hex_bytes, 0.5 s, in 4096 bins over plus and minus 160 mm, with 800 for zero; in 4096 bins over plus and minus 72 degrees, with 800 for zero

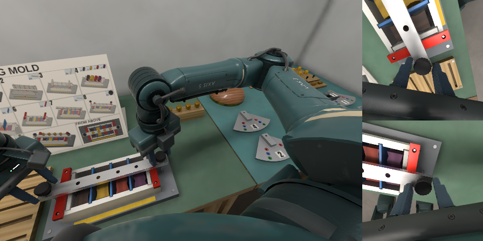R -56 360 238, 0 100 0, 72 0 70, 38. L -319 361 151, 1 100 0, -31 0 -95, 37. Base. Camera 469, 0 69 72, 100 0 0

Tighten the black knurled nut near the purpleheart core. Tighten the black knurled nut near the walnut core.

7FB7FB7FA7F38026BAFF08028047F67F77FC6B7FED800800800
